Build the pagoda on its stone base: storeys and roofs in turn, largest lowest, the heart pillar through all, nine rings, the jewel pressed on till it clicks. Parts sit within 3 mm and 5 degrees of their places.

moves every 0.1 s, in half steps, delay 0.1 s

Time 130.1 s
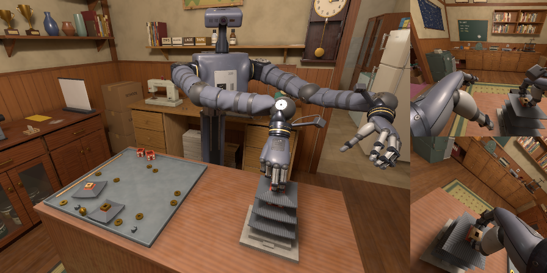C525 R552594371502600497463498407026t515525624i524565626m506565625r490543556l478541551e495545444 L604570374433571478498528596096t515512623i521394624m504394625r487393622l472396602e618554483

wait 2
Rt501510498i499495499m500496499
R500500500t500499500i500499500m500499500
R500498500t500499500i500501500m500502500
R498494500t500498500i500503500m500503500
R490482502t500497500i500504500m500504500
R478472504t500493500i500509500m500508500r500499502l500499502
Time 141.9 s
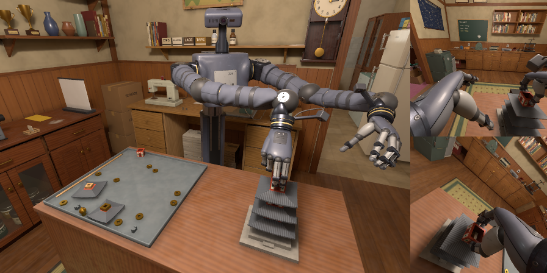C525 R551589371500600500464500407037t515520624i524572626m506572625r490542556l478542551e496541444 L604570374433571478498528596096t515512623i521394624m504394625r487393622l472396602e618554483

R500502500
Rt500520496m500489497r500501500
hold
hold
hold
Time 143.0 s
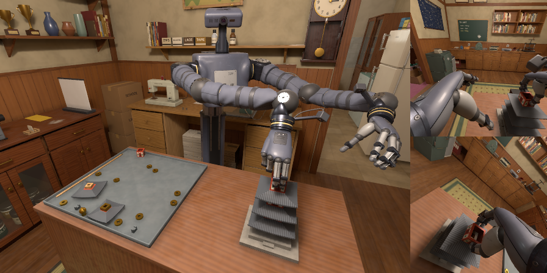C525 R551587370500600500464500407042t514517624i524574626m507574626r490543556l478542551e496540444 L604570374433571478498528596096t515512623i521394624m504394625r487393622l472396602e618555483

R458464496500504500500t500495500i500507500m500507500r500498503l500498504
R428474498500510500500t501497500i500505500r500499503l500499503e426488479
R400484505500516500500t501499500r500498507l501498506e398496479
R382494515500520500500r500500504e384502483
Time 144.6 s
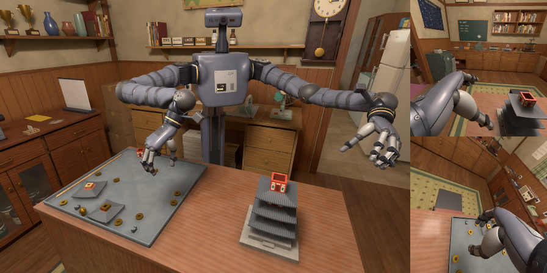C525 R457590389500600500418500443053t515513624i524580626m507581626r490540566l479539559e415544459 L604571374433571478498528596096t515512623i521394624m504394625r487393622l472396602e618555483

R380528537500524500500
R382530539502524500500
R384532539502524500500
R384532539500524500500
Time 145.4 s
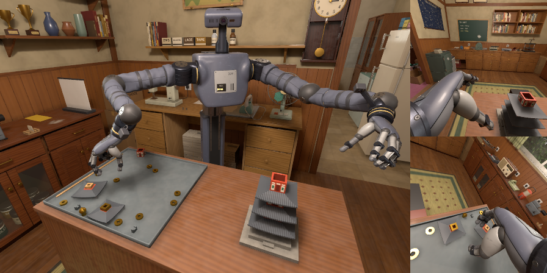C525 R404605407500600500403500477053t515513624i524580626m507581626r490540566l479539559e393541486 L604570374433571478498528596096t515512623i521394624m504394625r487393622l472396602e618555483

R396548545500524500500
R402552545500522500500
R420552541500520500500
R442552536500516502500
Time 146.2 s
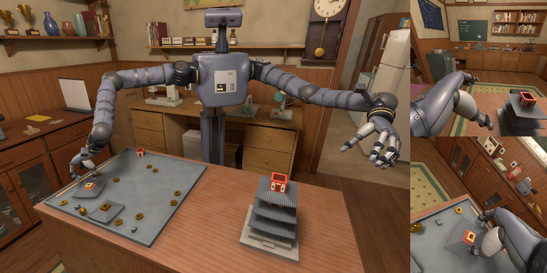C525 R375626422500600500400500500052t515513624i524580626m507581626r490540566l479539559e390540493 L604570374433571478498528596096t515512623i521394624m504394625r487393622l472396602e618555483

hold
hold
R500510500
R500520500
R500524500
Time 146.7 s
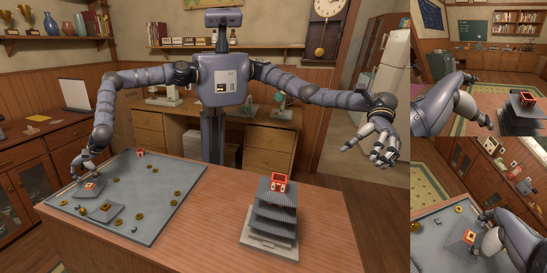C525 R375628422500600500400500500052t515513624i524580626m507581626r490540566l479539559e390541492 L604570374433571478498528596096t515512623i521394624m504394625r487393622l472396602e618555483

R500524500
R502520500
R502514500
R500508500
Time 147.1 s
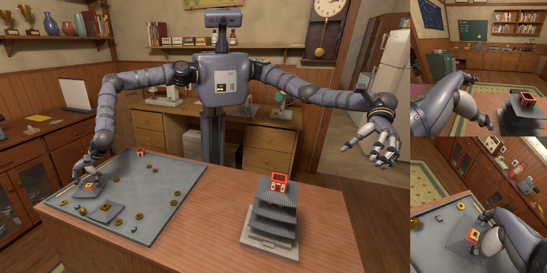C525 R375633422500600500400500500052t515513624i524580626m507581626r490540566l479539559e391543491 L604570374433571478498528596096t515512623i521394624m504394625r487393622l472396602e618555483

hold
hold
hold
Rt500509500i500491500m500491500
Rt500512500i500488500m500487500
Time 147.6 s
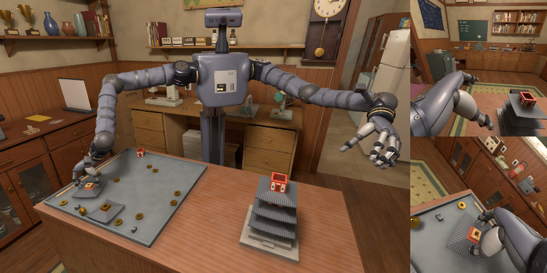C525 R375633422500600500400500500044t515517625i524576626m507576626r490540566l479539559e391543491 L604570374433571478498528596096t515512623i521394624m504394625r487393622l472396602e618555483

Rt500512500i500487500m500487500
Rt500511500i500487500m500487500
Rt500510500i500494500m500494500
Rt500498500i500494500m500494500
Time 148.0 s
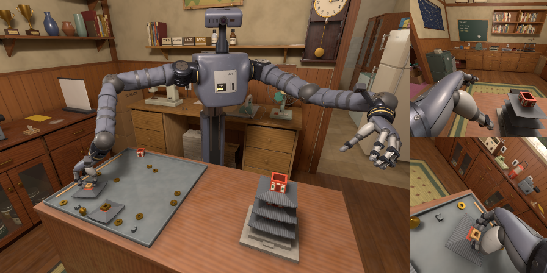C525 R375633422500600500400500500022t515527625i524564626m507564626r490540566l479539559e391543491 L604570374433571478498528596096t515512623i521394624m504394625r487393622l472396602e618555483

Rt500504499i499496499m500498499
Rt501512496i499493497m499495497r500501498l500501498
Rt502522493i498492496m499493496r500500497l501500497
Ri498491497
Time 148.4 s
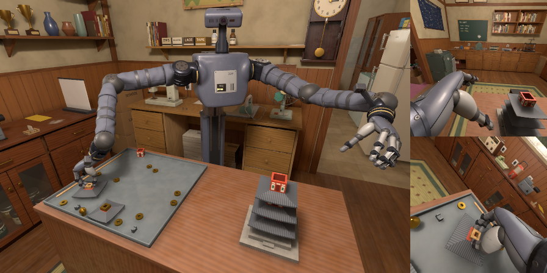C525 R375633422500600500400500500020t515528624i524563625m506563625r490540564l479539557e391543491 L604570374433571478498528596096t515512623i521394624m504394625r487393622l472396602e618555483

R500490498t503521494i498489497m500491497r500500497l501500497
R500472496t502520494r500500497
R506454490500498500500l500500498
R518440480500494500500r499500497l500500498
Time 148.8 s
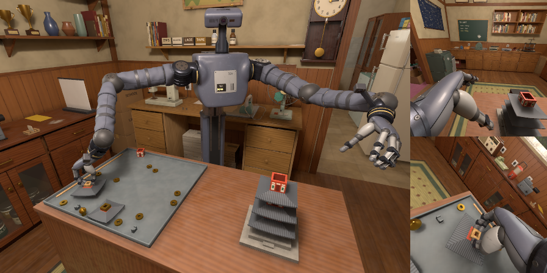C525 R376626420500600500400500499020t515528624i523563626m507563625r491540561l479539555e391541492 L604570374433571478498528596096t515512623i521394624m504394625r487393622l472396602e618555483

R542430468500490500500
R564428462500484500500r500501497l500501498
R584432459500478500500
R596438457500478500500e510502470
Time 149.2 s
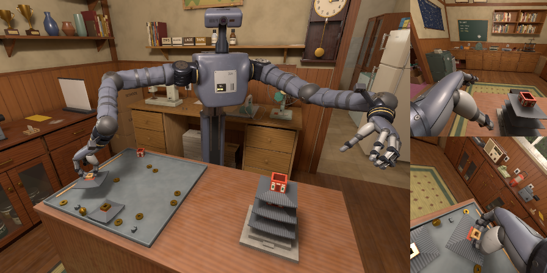C525 R389612413500600500401500488020t515528624i523563626m507563625r490541558l479540553e391540491 L604570374433571478498528596096t515512623i521394624m504394625r487393622l472396602e618555483

R602446457500478500500r499501499l500501499e516502460
R606452457500478500500
R608456459500478500500
R610460461500476500500r500501499l500501499
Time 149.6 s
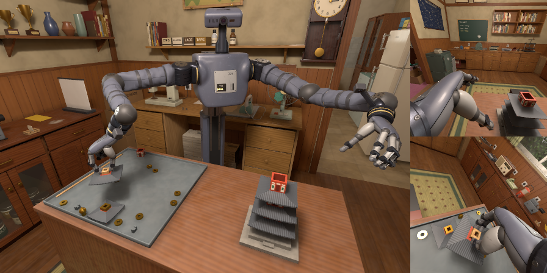C525 R415600403500600500405499469020t515528624i523563626m507563625r490541557l478541552e396542481 L604570374433571478498528596096t515512623i521394624m504394625r487393622l472396602e618555483

R612462463500476498500
R612464463500478498500
R614466463500478500500
R614468463500478500500e556502436
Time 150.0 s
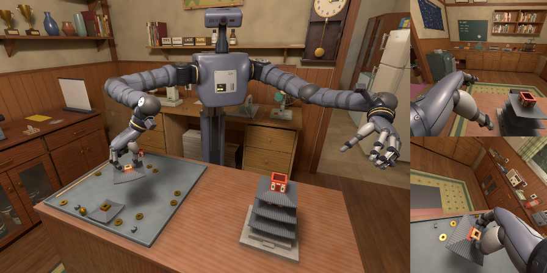C525 R438593395500600500411500455020t515528624i523563626m507563625r490542556l478542551e406544467 L604570374433571478498528596096t515512623i521394624m504394625r487393622l472396602e618555483

R614470463500478500500e560494438
R614472465500478500500
R616474467500478500500
R616474465500478498500
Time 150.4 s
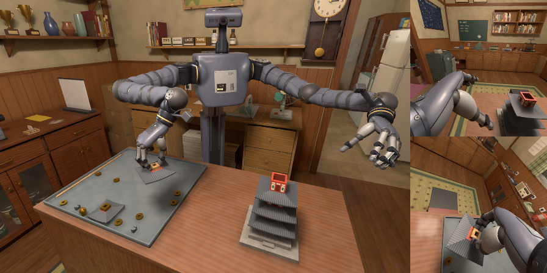C525 R463587388500600500420500440020t515528624i523563626m507563625r490542556l478542551e421543454 L604570374433571478498528596096t515512623i521394624m504394625r487393622l472396602e618554483

R616476465500476498500
R618476467498476500500e582486457
R618478469498478500500
R618478471500478500500
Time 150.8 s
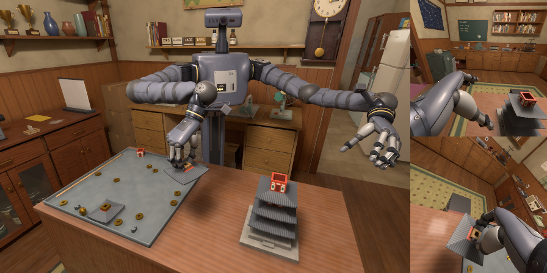C525 R490582380500600500432500427020t515528624i523563626m507563625r490542556l478542551e440541444 L604570374433571478498528596096t515512623i521394624m504394625r487393622l472396602e618555483

R618480471500478500500
R618482471498478498500
R618484473498478498500e598484487
R620484475498478500500e606476493
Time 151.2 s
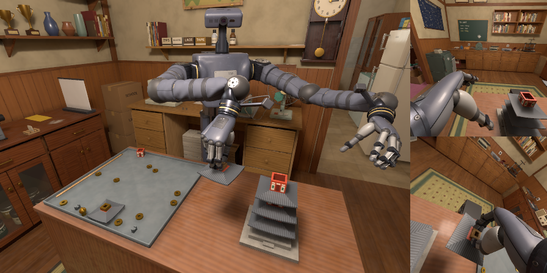C525 R517578374500600501445501416020t515528624i523563626m507563625r490542556l478542551e463538439 L604570374433571478498528596096t515512623i521394624m504394625r487393622l472396602e618555483

R618484477498478500500
R612490481498478500500
R600494487498482500500
R584498493498486498500
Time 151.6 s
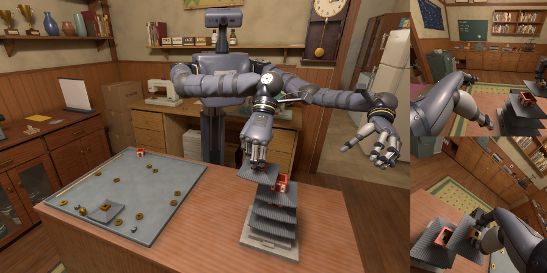C525 R542575370500600500459500409020t515528624i523563626m507563625r490542556l478542551e487535441 L604571374433571478498528596096t515512623i521394624m504394625r487393622l472396602e618555483

R562502498498492498500
R538510506
R518510508
R504506504
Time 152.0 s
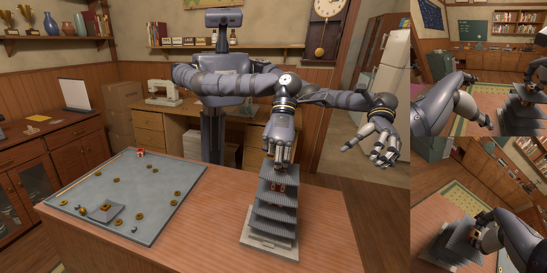C525 R552577371500600500462500407020t515528624i523563626m507563625r490542556l478542551e497535444 L604570374433571478498528596096t515512623i521394624m504394625r487393622l472396602e618555483

hold
hold
hold
R500500500
R500502500498498500500
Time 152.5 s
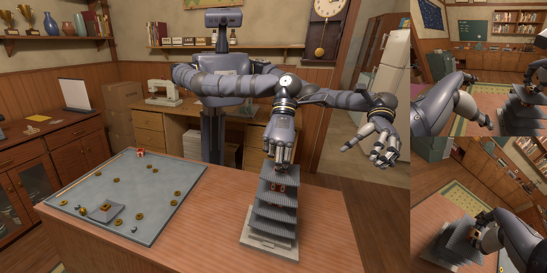C525 R552577371501600499462500407020t515528624i523563626m507563625r490542556l478542551e497535444 L604570374433571478498528596096t515512623i521394624m504394625r487393622l472396602e618555483

R500506500496498500500
R498508500
R498508500
R500508500
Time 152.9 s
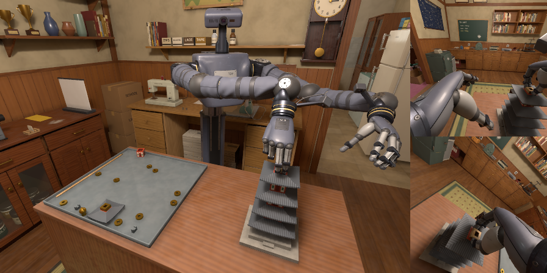C525 R552579371501600498463498407020t515528624i523563626m507563625r490542556l478542551e495537444 L604570374433571478498528596096t515512623i521394624m504394625r487393622l472396602e618555483

R500508500
R500508500
R498506500
hold
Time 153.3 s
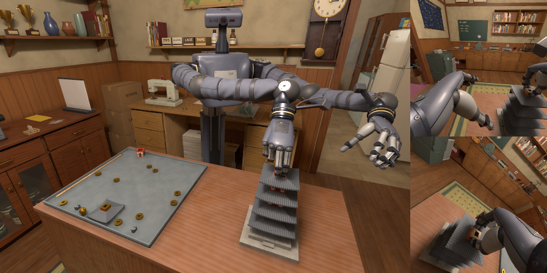C525 R552581371501600498463498407020t515528624i523562626m507563625r490542556l478542551e495538444 L604570374433571478498528596096t515512623i521394624m504394625r487393622l472396602e618555483

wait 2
R500500502t502515496i499491497m499493497r500501500
R500498502t501505499i500497499m500498499
R500496500t500499500i500501500m500501500r500499500
R498492500t500498500i500502500m500502500r500499500
R492484502t500497500i499503500m500503500
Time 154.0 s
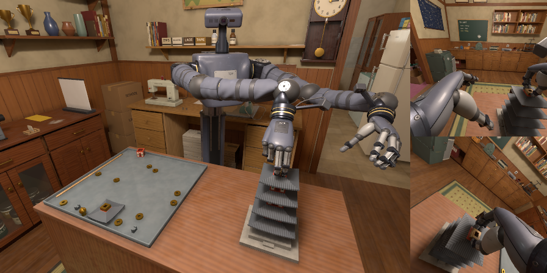C525 R551580371501600498463498407023t515526624i524564626m507564625r490542556l478542551e495537444 L604570374433571478498528596096t515512623i521394624m504394625r487393622l472396602e618555483

R480476504t500496500i500504500m500504500
R456478510500498500500t500489500i500513500m500512500r500500503l500498504e436490482
R428486516t500492500m500511500r500499504l500499503e402496477
R404494523500496500500r500499508l501498506e380502481
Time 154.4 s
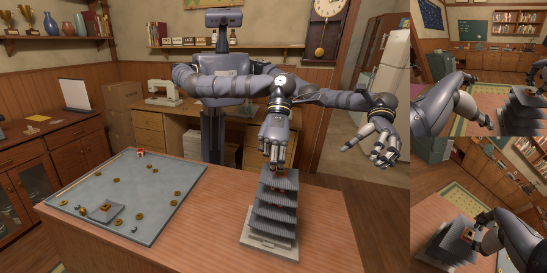C525 R544576372500600497464498407038t515519624i524572626m507572625r490541558l478541553e482536440 L605570374433571478498528596096t515512623i521394624m504394625r487393622l472396602e618554483

R390496531502494500500l500500503
R384498539502494500500l500500503
R386500547502494500500r500500502l500500502
R386504551502494500500
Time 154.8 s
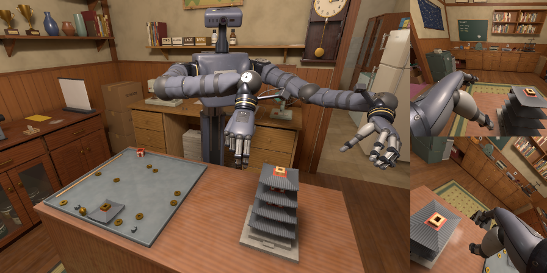C525 R520575379501600497468498405046t515516624i524578626m507577625r490541565l478540557e452538441 L604570374433571478498528596096t515512623i521394624m504394625r487393622l472396602e618554483

R388506553502492500500e378504537
R390510557502492500500r500500501l501500501e380502549
R390510559502494500500e386506559
R392514563502494502500l500499501e394504567
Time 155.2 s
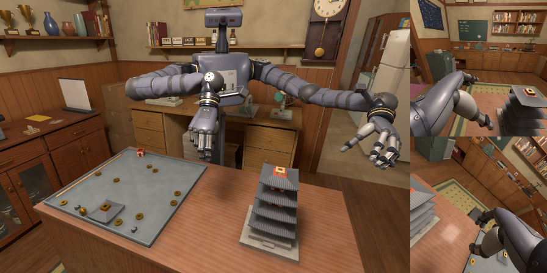C525 R495577391501600498473498404046t515516624i524578626m507577625r490540566l479540559e425540451 L604570374433571478498528596096t515512623i521394624m504394625r487393622l472396602e618554483

R396516565502494502500l500499501e395500579
R398516567502494500500
R398518569502494500500
R400522571502492500500
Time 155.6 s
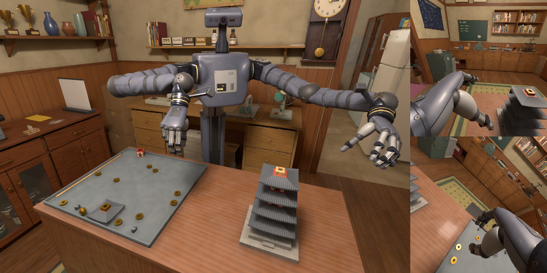C525 R469581408501600498478498403046t515516624i524578626m507577625r490540566l479539560e402539471 L604570374433571478498528596096t515512623i521394624m504394625r487393622l472396602e618554483

R403522573502492500500
R405522575502494500500
R407524577500494500500
R409528579500494500500e465472644
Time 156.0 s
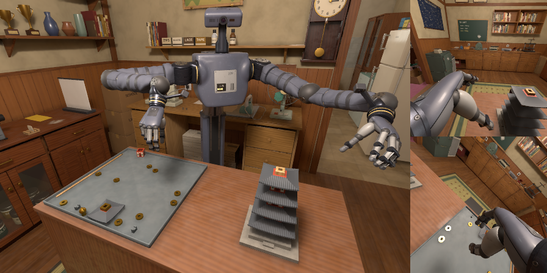C525 R447586424501600498483499401046t515516624i524578626m507577625r490540566l479539560e388534501 L604570374433571478498528596096t515512623i521394624m504394625r487393622l472396602e618554483

R411530581502494500500
R413532583502494500500
R415536585502494502500
R421536587500494500500
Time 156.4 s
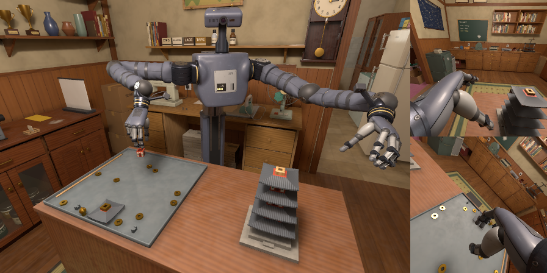C525 R428594443500600499488500401046t515516624i524578626m507577625r490540566l479539560e386526533 L604570374433571478498528596096t515512623i521394624m504394625r487393622l472396602e618554483

R423538589500494500500e535458620
R429542594500494500500e543460600
R435546596500494500500e545456582
R443552596500494500500
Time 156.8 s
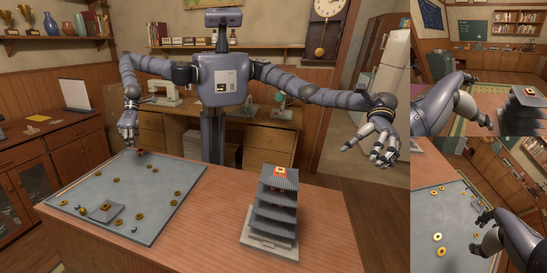C525 R414602461500600499492499400046t515516624i524578626m507577625r490540566l479539560e395517556 L604570374433571478498528596096t515512623i521394624m504394625r487393622l472396602e618555483

R453556598502494500500
R467558596502494500500
R481560592500496500500
R497558580500496500500
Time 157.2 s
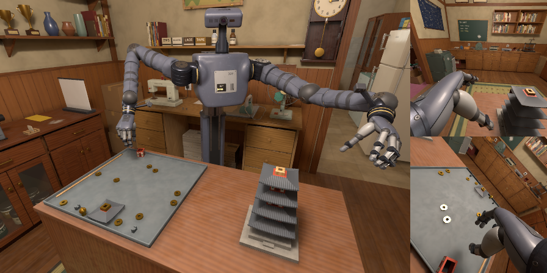C525 R405615482500600500497500400046t515516624i524578626m507577625r490540566l479539560e402512565 L604570374433571478498528596096t515512623i521394624m504394625r487393622l472396602e618555483

R512550564502496500500
R516536542e508518520
R514524526e502508506
R512516516e500504500
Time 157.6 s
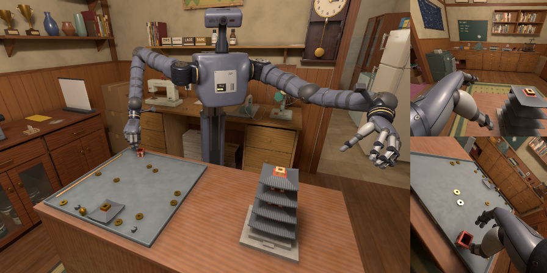C525 R407624495500600500499500400046t515516624i524578626m507577625r490540566l479539560e404516571 L604570374433571478498528596096t515512623i521394624m504394625r487393622l472396602e618554483

R506508506e498502498
Re498498498
hold
hold
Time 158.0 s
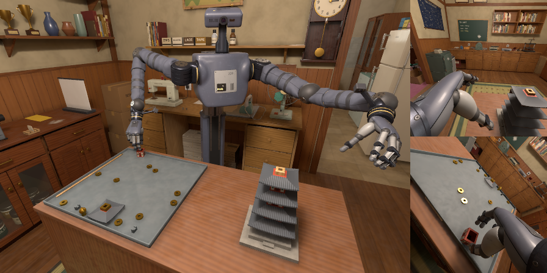C525 R408626496500600500499500400046t515516624i524578626m507577625r490540566l479539560e404516571 L604570374433571478498528596096t515512623i521394624m504394625r487393622l472396602e618555483

R500510500
R500524500
R498528500
R500528500
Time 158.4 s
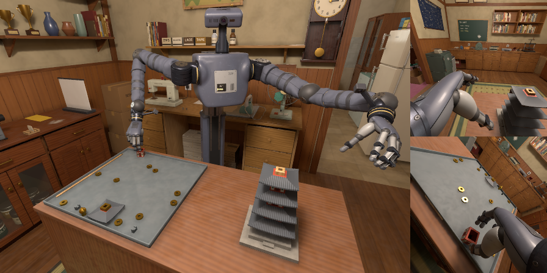C525 R408629496500600500499500400046t515516624i524578626m507577625r490540566l479539560e403521571 L604570374433571478498528596096t515512623i521394624m504394625r487393622l472396602e618554483

R500524500
R500516500
hold
R500502500
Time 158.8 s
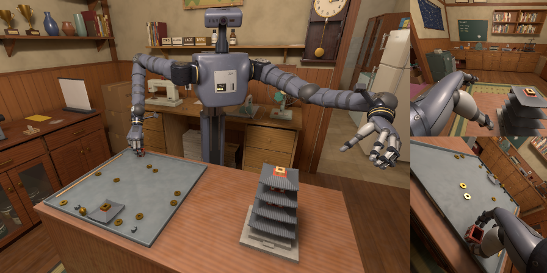C525 R407634497500600500499500400046t515516624i524578626m507577625r490540566l479539560e402525571 L604570374433571478498528596096t515512623i521394624m504394625r487393622l472396602e618554483

hold
hold
Rt500504500i500495500m500495500
Rt500512500i500488500m500488500
Rt501505499i500497499m500498499r500500499l500500499
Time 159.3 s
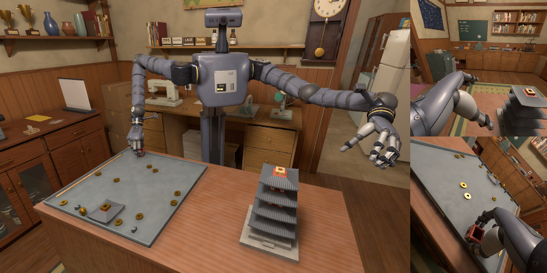C525 R407634496500600500499500400042t515518624i524575626m507575625r490540566l479539560e402525571 L604570374433571478498528596096t515512623i521394624m504394625r487393622l472396602e618554483

Rt500502500i500497500m500498500r500500499l501500500
Rt501504499i500496499m500497499
Rt501512498i499491499m499492498r500500498l500501498
Rt502520496i499489498m499489497r500500497l500500497
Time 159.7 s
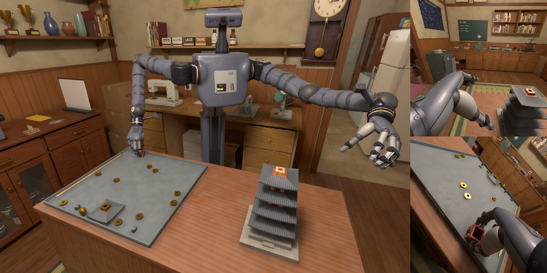C525 R407634496500600500499500400032t515522624i524569625m507569625r490540565l479539559e402525571 L604570374433571478498528596096t515512623i521394624m504394625r487393622l472396602e618554483

Rt502521495
R500496500i499490497r500500497l501501497
R496482494r500500497l501501498
R492466486i499489497m500490497l501501498
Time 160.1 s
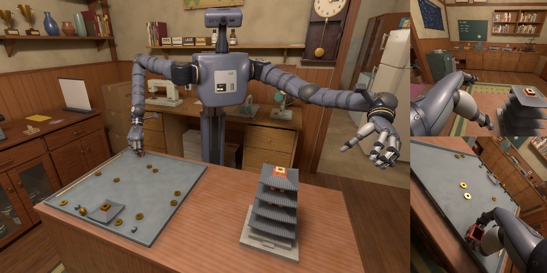C525 R407632496500600500499500400031t515523624i524569625m506569625r490540561l479540555e402523571 L604570374433571478498528596096t515512623i521394624m504394625r487393622l472396602e618554483

R486452470r500500497l500500498
R482440452500502500500
R488428430500504500500t501520495r500501497l500500498
R503422414500506500500
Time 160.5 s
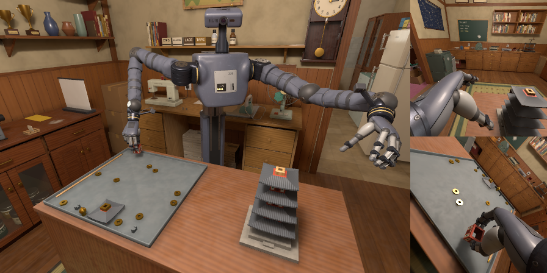C525 R404619485500600500498500400031t515523624i524569625m507569625r490540558l479540553e399510561 L604570374433571478498528596096t515512623i521394624m504394625r487393622l472396602e618555483

R521424406500508500500
R535426404498506500500i498490498r499501499l500501499e491452426
R549432402498506500500
R559438402498506500500
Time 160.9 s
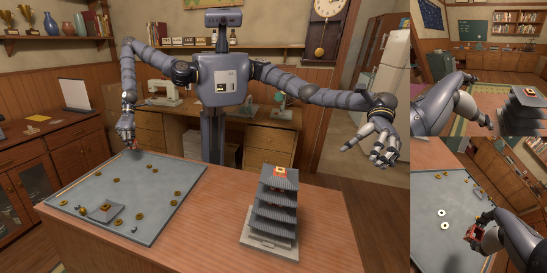C525 R411603464500600501492501400031t515523624i523569626m507569625r490542557l479541552e397499543 L604570374433571478498528596096t515512623i521394624m504394625r487393622l472396602e618555483

R565442404498506500500r500501499l500501499
R571446406498506500500
R577452409498506502500
R581454411498506500500
